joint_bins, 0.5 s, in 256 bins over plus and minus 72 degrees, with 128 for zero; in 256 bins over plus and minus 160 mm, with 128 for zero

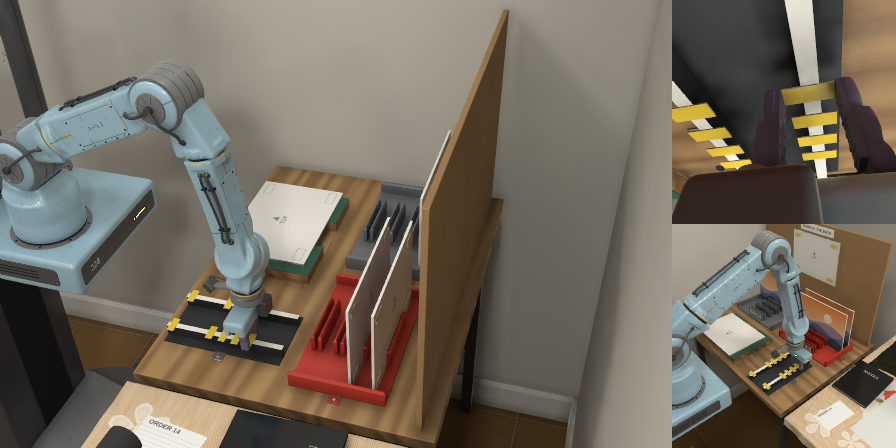R joints 6 56 0 112 -4 14 -10, 523 -51 37, 1 0 -100, 1 -100 0, 33. Torso joints 582. Base. Camera 1090 -1111 1181, -27 75 -60, 95 31 -4

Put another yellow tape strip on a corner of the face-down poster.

117 120 127 131 130 133 134 105 128 128 128 128
